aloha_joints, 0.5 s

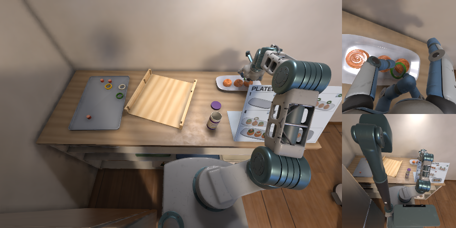R joints 76 -65 43 77 12 30 102, 676 -324 80, 44 -26 -86, -50 -87 0, 35, tips 0 -27 157, 100 0 155, 0 28 158, 24 0 99. Torso joints 521. Base. Head 0 58. Camera 10 163 699, 54 0 -84, 0 -100 0
[1.318, -1.143, 0.753, 1.351, 0.203, 0.521, 1.772, 0.22, 0.000, -0.027, 0.157, 0.100, 0.000, 0.155, 0.000, 0.028, 0.158, 0.024, 0.000, 0.099, 0.521, 0.000, 0.000, 0.000, -0.001, 1.004]

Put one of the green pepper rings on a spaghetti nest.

[1.297, -1.052, 0.797, 1.286, 0.180, 0.531, 1.756, 0.13, 0.000, -0.016, 0.153, 0.100, 0.000, 0.155, 0.000, 0.010, 0.150, 0.023, 0.000, 0.099, 0.521, 0.000, 0.000, 0.000, -0.001, 1.004]
